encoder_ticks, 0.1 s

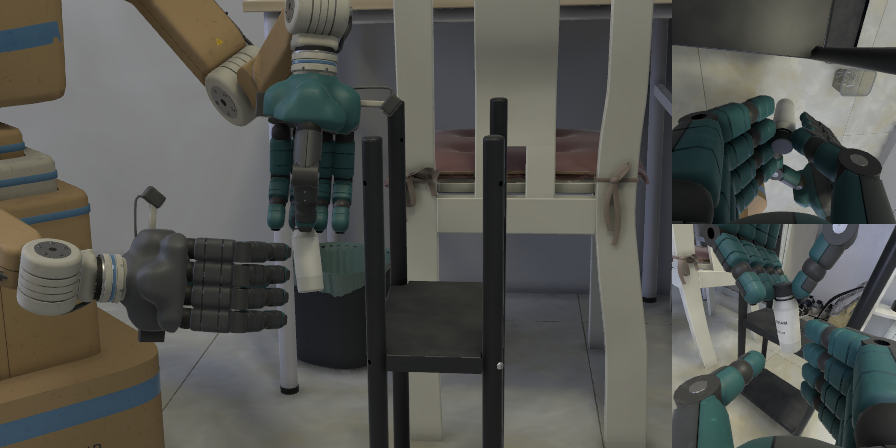R joints 41 -8 50 82 -57 -23, 625 185 425, 26 95 -17, 96 -23 18, 46, tips 0 -37 180, 43 34 184, 14 34 184, -14 34 184, -43 34 184. L joints 41 29 96 41 -106 160, 630 260 506, 16 -21 -96, 76 -60 25, 17, tips 0 22 178, 43 -21 183, 14 -21 183, -14 -21 183, -43 -21 183. Torso joints 160. Camera 1800 -538 862, -78 57 -25, 59 81 -3
2517,1955,2618,2979,1405,1786,46,0,-37,180,43,34,184,14,34,184,-14,34,184,-43,34,184,2518,2374,3137,2510,837,3873,17,0,22,178,43,-21,183,14,-21,183,-14,-21,183,-43,-21,183,160

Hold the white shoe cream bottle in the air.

2516,1955,2619,2978,1405,1786,45,0,-37,181,43,34,184,14,34,184,-14,34,184,-43,34,184,2521,2369,3136,2509,831,3608,2,0,-1,168,43,-9,179,14,-9,179,-14,-7,178,-43,-9,179,160
